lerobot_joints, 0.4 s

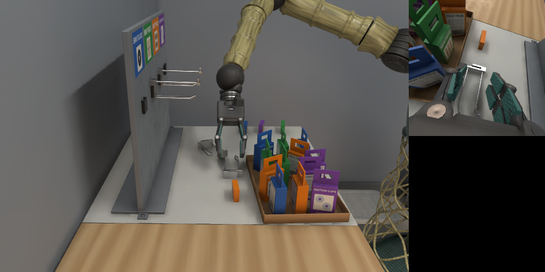R joints 129 52 31 105 -44 -26 -40, 799 -286 64, 37 51 -77, 81 -59 -1, 53. Torso joints 555. Camera 1418 489 522, -52 -76 -38, -83 56 -1
{"j1.pos": 129.2, "j2.pos": 52.4, "j3.pos": 31.1, "j4.pos": 104.7, "j5.pos": -44.1, "j6.pos": -25.5, "j7.pos": -39.5, "grip.pos": 47, "t1.pos": 555.1}

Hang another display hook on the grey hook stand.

{"j1.pos": 127.8, "j2.pos": 52.5, "j3.pos": 32.1, "j4.pos": 104.6, "j5.pos": -44.0, "j6.pos": -24.9, "j7.pos": -40.7, "grip.pos": 47, "t1.pos": 555.0}
